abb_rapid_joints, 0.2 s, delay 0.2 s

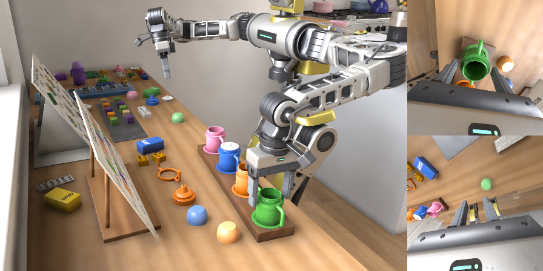R joints 77 48 -63 105 97 -100 71, 419 -176 193, -7 22 -97, -26 -95 -20, 34. L joints 102 78 -114 82 94 -78 91, 411 518 84, 0 0 -100, 100 -2 0, 76. Torso joints 388. Base. Camera 821 1077 543, -37 -83 -42, -92 40 1
T_ROB_R: MoveAbsJ [77.3,48.2,-63.1,105.2,97.2,-100.5,71.5], vmax, fine, tool0;
T_ROB_R: g_MoveTo 34.4;
T_ROB_L: MoveAbsJ [102.1,78.4,-114.0,81.7,94.4,-78.1,90.9], vmax, fine, tool0;
T_ROB_L: g_MoveTo 75.7;
Set_torso [387.8];
Set_base [0.0,0.0,0.0];

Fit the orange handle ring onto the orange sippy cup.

T_ROB_R: MoveAbsJ [77.3,39.4,-64.7,103.6,89.4,-95.9,62.6], vmax, fine, tool0;
T_ROB_L: MoveAbsJ [106.1,79.4,-110.2,82.5,93.7,-85.8,91.1], vmax, fine, tool0;
